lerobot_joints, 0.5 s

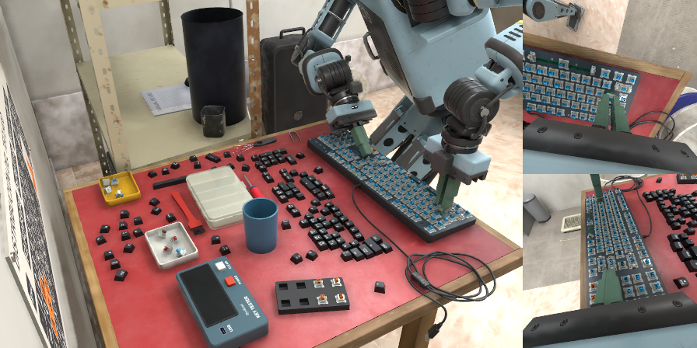R joints 63 -15 -85 89 49 -57 158, 191 313 784, -25 71 -66, 92 38 6, 0. L joints 93 135 -110 131 77 -48 19, 102 549 800, 4 1 -100, -37 93 0, 6. Torso joints 397. Base. Camera 514 1258 1346, -6 -84 -54, -100 9 -2
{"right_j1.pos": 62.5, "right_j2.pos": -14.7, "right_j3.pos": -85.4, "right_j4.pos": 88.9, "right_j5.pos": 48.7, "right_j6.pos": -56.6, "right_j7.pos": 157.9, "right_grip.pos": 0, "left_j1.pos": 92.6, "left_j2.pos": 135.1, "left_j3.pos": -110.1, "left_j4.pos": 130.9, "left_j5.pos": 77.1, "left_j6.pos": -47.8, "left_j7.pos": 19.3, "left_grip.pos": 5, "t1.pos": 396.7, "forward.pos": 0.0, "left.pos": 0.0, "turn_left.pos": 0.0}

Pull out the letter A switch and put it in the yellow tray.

{"right_j1.pos": 62.3, "right_j2.pos": -15.1, "right_j3.pos": -86.5, "right_j4.pos": 86.2, "right_j5.pos": 48.3, "right_j6.pos": -57.3, "right_j7.pos": 157.6, "right_grip.pos": 0, "left_j1.pos": 93.0, "left_j2.pos": 134.5, "left_j3.pos": -103.1, "left_j4.pos": 133.9, "left_j5.pos": 79.3, "left_j6.pos": -52.3, "left_j7.pos": 22.9, "left_grip.pos": 0, "t1.pos": 396.1, "forward.pos": 0.0, "left.pos": 0.0, "turn_left.pos": 0.0}
